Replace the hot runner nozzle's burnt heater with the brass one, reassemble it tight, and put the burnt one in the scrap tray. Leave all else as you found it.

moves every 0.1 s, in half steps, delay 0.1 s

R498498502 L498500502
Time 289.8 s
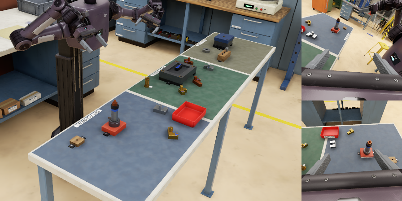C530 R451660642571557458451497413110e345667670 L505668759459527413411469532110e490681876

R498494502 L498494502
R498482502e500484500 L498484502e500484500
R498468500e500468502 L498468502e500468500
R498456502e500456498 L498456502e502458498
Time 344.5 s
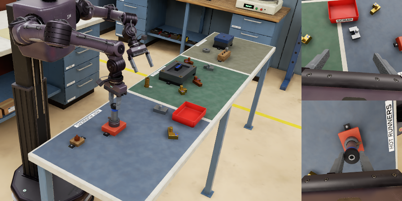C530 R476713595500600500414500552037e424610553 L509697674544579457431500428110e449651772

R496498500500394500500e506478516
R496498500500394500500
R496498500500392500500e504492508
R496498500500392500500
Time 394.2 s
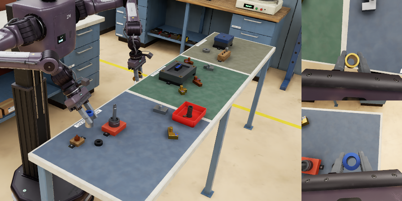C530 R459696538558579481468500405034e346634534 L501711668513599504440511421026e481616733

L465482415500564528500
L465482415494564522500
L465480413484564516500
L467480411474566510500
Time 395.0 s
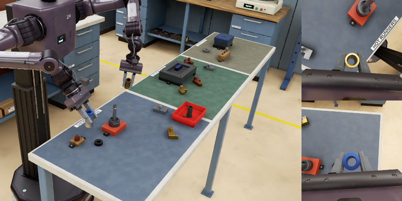C530 R459696538558579481468500405034e346634534 L486704628483596479402485511026e485614713

L465480411466564507500
L465480413468564508500
L465480415468564508500
L463484417468562508500
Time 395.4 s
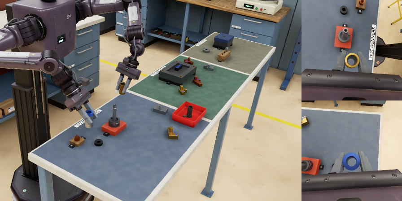C530 R459696538558579481468500405034e346634534 L479700608463588469420488559026e485615701

L467490427470556506500
L473498442474548506500
L481506460482534504500
L488514478488520502500
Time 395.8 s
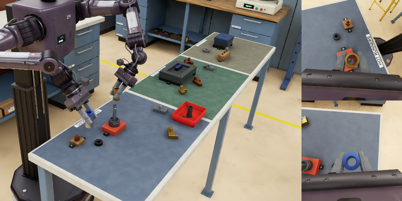C530 R459696538558579481468500405034e346634534 L473700594448580469447498585026e482618687

L494510492494510500500
hold
L498498504
hold
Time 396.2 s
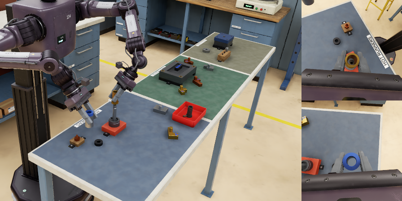C530 R459696538558579481468500405034e346634534 L472701592447579470451500587026e482619685

hold
hold
hold
L498498506
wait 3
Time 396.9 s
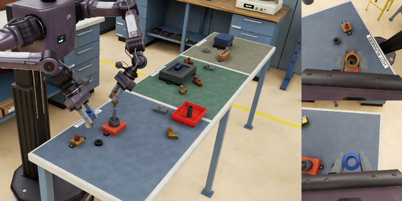C530 R459696538558579481468500405034e346634534 L472701592447579470451500587026e482619685

L498506504
L498516506
L500518506
L500518504
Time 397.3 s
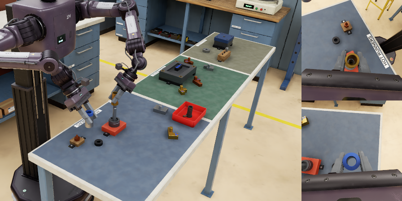C530 R459696538558579481468500405034e346634534 L472704593447579470451500587026e482621685

L498526504
L498538504
L500552504
L500560502
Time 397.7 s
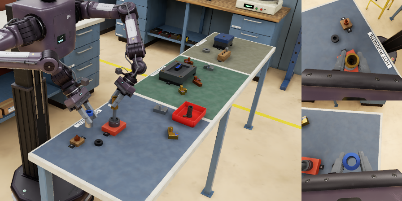C530 R459696538558579481468500405034e346634534 L472712593446579470451500587026e482625683

L500562502
L498556504
L498544504
L500532504
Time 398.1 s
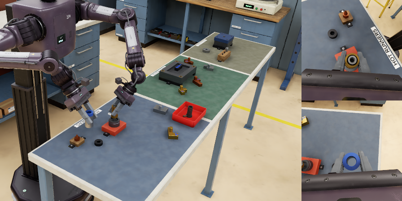C530 R459696538558579481468500405034e346634534 L472723593446579470451500587026e481631680

L500524504
L498518504
L500512504
hold
